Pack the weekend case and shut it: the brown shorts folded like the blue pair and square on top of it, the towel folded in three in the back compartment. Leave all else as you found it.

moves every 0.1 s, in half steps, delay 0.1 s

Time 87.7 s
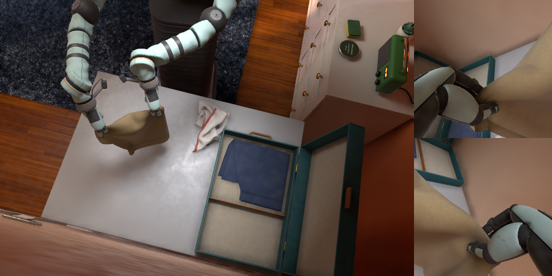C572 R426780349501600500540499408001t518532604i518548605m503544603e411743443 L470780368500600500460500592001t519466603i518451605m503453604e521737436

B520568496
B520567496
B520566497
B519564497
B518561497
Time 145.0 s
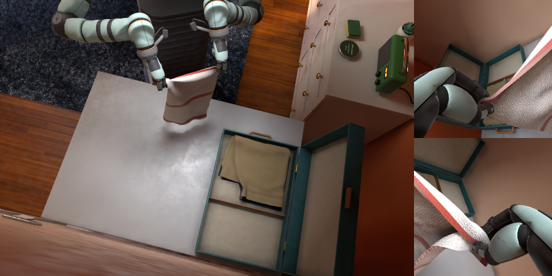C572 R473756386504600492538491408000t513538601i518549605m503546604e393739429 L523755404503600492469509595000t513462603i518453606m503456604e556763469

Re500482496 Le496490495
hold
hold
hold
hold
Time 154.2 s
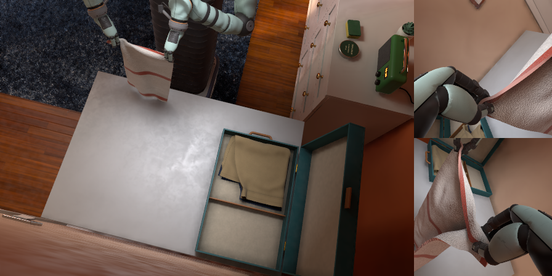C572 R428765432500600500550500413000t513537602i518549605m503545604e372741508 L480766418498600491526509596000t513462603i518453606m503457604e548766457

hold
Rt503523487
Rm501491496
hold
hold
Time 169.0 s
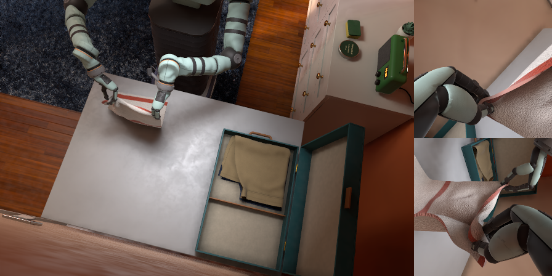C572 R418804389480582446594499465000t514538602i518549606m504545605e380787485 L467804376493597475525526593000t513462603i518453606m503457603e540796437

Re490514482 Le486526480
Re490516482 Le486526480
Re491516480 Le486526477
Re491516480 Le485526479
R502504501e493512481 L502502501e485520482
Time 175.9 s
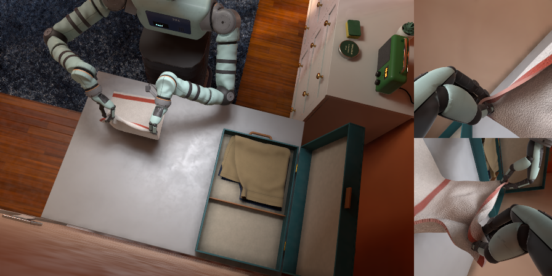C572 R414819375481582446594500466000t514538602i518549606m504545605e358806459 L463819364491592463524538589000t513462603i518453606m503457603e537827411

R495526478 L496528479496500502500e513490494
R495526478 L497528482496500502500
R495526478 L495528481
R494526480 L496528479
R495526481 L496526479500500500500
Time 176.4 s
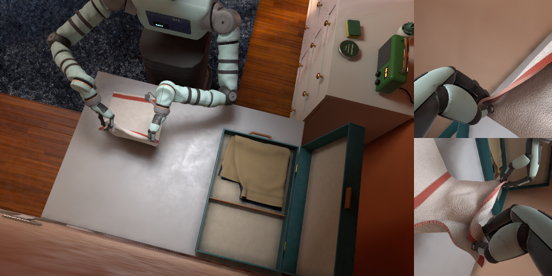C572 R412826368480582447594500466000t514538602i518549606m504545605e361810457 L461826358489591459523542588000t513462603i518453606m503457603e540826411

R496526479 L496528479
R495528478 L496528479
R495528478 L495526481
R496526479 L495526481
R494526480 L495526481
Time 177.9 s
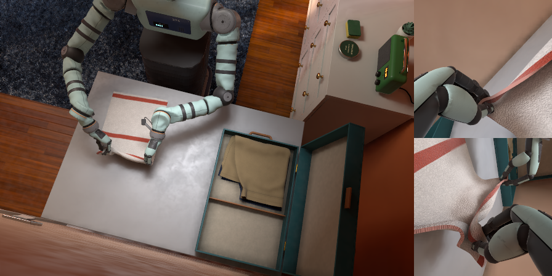C572 R407848349481582447594500466000t514538602i518549606m504545605e373819448 L457848339489591459523542588000t513462603i518453606m503457603e535825410

R495528481 L496526479
R495526481 L498528480
R495526481 L497526482
R495524481 L497524482
R494524482 L496522484
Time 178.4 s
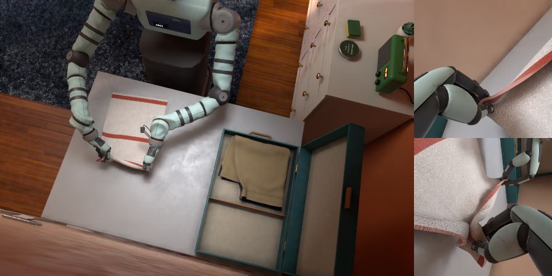C572 R405855343480582446594500466000t514538602i518549606m504545605e379820444 L455855333489591459523542588000t513462603i518453606m503457603e531824409

R496520484 L497520486
R498516487 L498516487
R500514493 L499512490
R499508497 L500508496
hold
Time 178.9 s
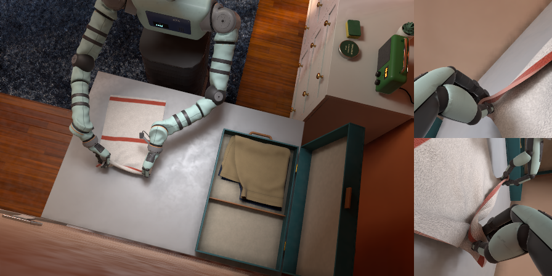C572 R404861338480582446594500466000t514538602i518549606m504545605e385820440 L454860329489591459523542588000t513462603i518453606m503457603e526824409

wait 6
Rt502520489i499480491m500494496
Rt500500499i500497498m499508500
Rt499477503i500516500m499518501 L502500501
Rt499468502i500520500m500523501
Rt499467501i500525499m500518501
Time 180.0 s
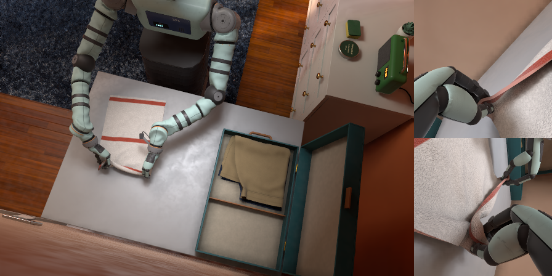C572 R404861338480582446594500466015t513529604i518556606m503556605e385820440 L454861329489591459523542588000t513462603i518453606m503457603e526824409

Rt499482500i500514499m500514500
Rt500494499i500505499m500507499
hold
Rt500501500m500501500
hold
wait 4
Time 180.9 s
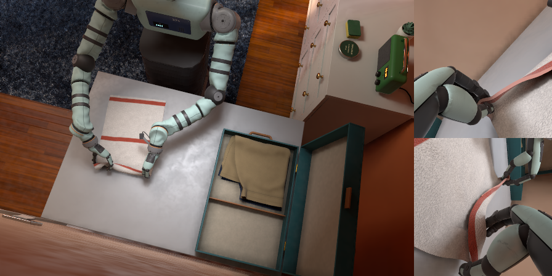C572 R404861338480582446594500466055t513506605i518573605m503573606e385820440 L454861329489591459523542588000t513462603i518453606m503457603e526824409

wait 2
R500496500501502498500
R498490499504506498500
R497486498507512497500
R497482498509516496500
R498480496511520493500
R496476495514524492500
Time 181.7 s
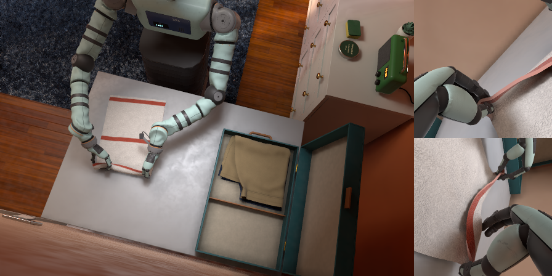C572 R403858337478585452591500458055t513506605i518573605m503573606e385817439 L454861329489591459523542588000t513462603i518453606m503457603e526824409

R495478497512526491500
R497480498508526491500
R497484498506526490500
R498486499504526486500
R499488502502526485500
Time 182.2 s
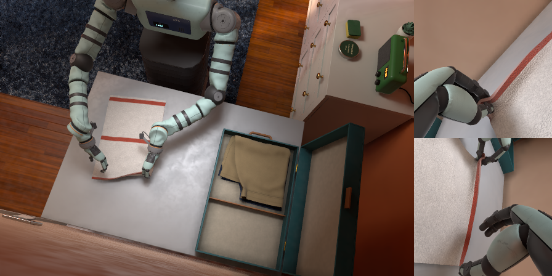C572 R402853336477591467578497437055t513506605i518573605m503573606e385813436 L454861329489591459523542588000t513462603i518453606m503457603e526824409

R499490502501526487500
R499490502501526487500
R499492502501526487500
R498492503501526487500
R498492503501526487500
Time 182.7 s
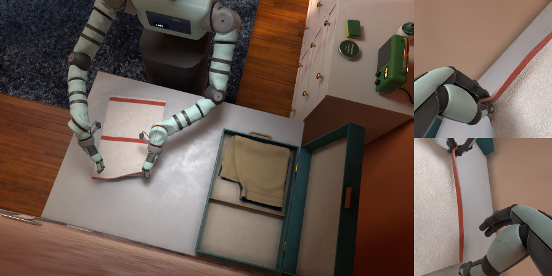C572 R401850336482595474558489420055t513506605i518573605m503573606e383813438 L454861329489591459523542588000t513462603i518453606m503457603e526824409

R499492502501526487500
R499492502501526487500
R499492502501528487500
R501490503501528487500
R501490503501526487500
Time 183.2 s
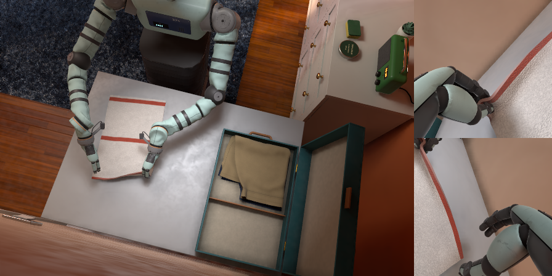C572 R401847336489597479534484407055t513506605i518573605m503573606e382814439 L454861329489591459523542588000t513462603i518453606m503457603e526824409

R498492503499526486500
R499492502501524487500
R499494502503522488500
R499494502501520491500
R499496502500514493500
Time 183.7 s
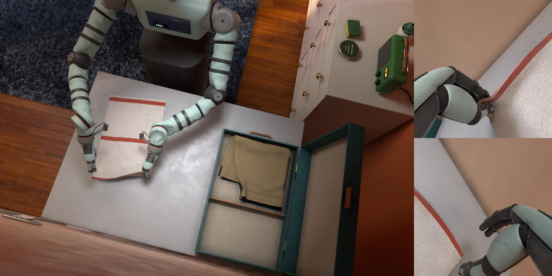C572 R400845336498598482508483402055t513506605i518573605m503573606e382814439 L454861329489591459523542588000t513462603i518453606m503457603e526824409

R501498503500508496500
hold
hold
R501500503
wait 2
R502498504
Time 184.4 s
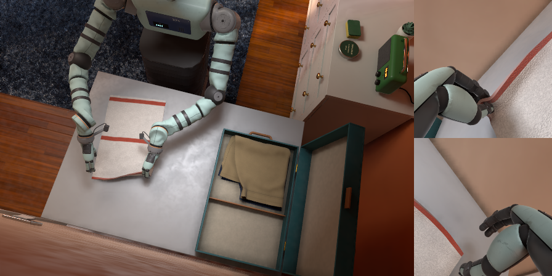C572 R400844336500599483500483401055t513506605i518573605m503573606e382815439 L454861329489591459523542588000t513462603i518453606m503457603e526824409

hold
hold
hold
L501494505503498499500
L504486509505496499500e501486491
L503482511508494498500e499482490
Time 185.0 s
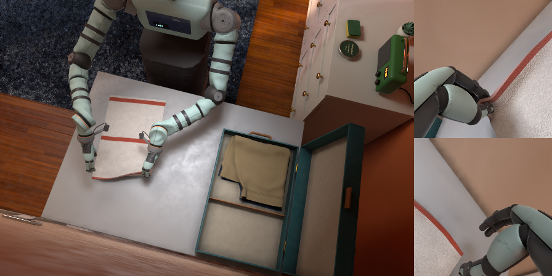C572 R400844337500599483500483401055t513506605i518573605m503573606e382815439 L454860329490591460523541588000t513462603i518453606m503457603e526823409

L502480513511494497500
L502476515514492497500
L503474518515490498500
L502474520515492498500
L502476520518494497500
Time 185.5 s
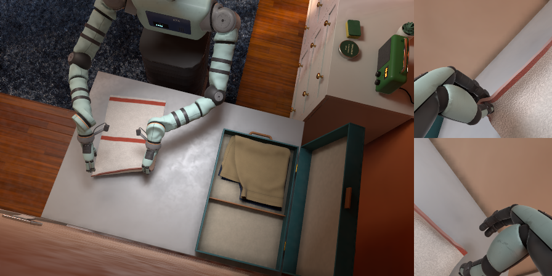C572 R400844337500599483500483401055t513506605i518573605m503573606e382815439 L455854333494595470517531594000t513462603i518453606m503457603e526821408

L504478521518494497500i498522489
L504478524518496497500
L505480526518498497500
L505482526518498497500
L504484524516498496500
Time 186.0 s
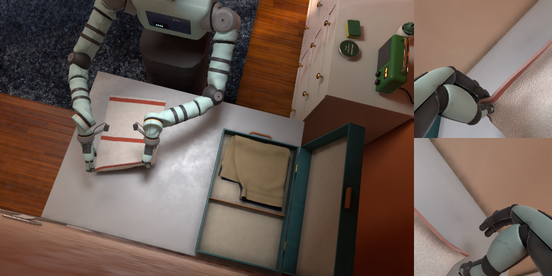C572 R400844337500599483500483401055t513506605i518573605m503573606e382815439 L455848339498599487514514598000t513462603i518453605m503457603e524819407

L503486518514498497500
L502488515513498498500
L502490515508498498500
L504494509
hold
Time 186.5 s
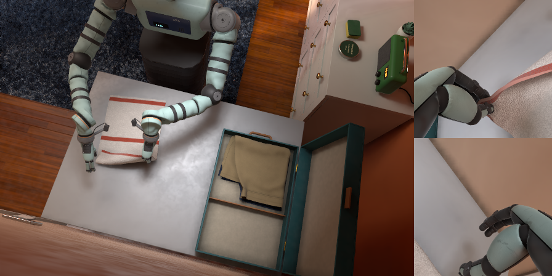C572 R400844337500599483500483401055t513506605i518573605m503573606e382815439 L456844345500600499512501599000t513462603i518454605m503457603e522818407

L503502502502500501500
hold
hold
R507502511496502500500
R515502521493504500500
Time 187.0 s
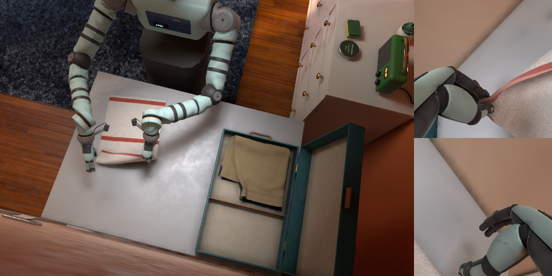C572 R400844337500599483500483401055t513506605i518573605m503573606e382815439 L456844345500600500512500599000t513462603i518454605m503457603e522818407

R522502530488506500500 L501500503
R524504533486506501500
R527504537483506501500
R532506540481508500500
R533506541481508500500
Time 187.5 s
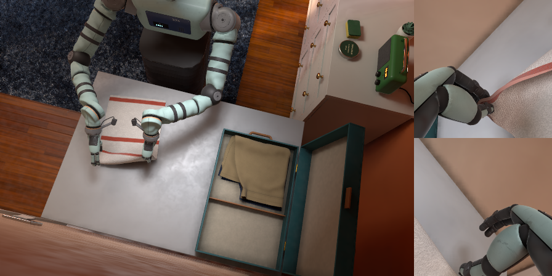C572 R406844345498595469495469405055t513506605i518573605m503573606e379826449 L456844345500600500512500599000t513462603i518454605m503457603e522818407

R532508540480508502500
R529516537480508502500
R528522531483508501500
R523530523485506502500
R519538519485504502500
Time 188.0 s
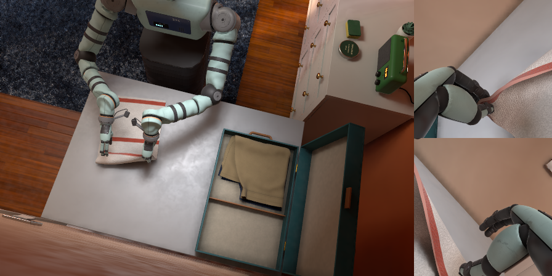C572 R413847354494589454488454412055t513506605i518573605m503573606e381836457 L456844345500600500512500599000t513462603i518454605m503457603e522818407

R517542515487504502500e515524518
R514540511489504503500e515518514
R510532506490504501500e515514509
R509526505493504500500
R505516503
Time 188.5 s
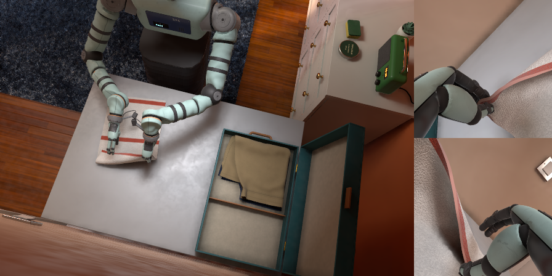C572 R417856356491583444485444419055t513506605i518573605m503573606e385843463 L456843345500600500512500599000t513462603i518454605m503457603e522818407

hold
hold
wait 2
R504502498t500502500i500497501m500498500
R509502494t500506500i500495500
R512502488499498502500t500502500i500498500
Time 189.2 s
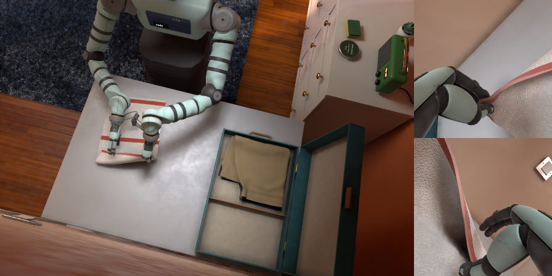C572 R418858356490582443485443420054t513506605i518573605m503573606e387844464 L456844345500600500512500599000t513462603i518454605m503457603e522818407

R511504486t500507500i500496500m500497500
R512504484t500499500i500501500m500499500
R513502482
R510504480
R505504480
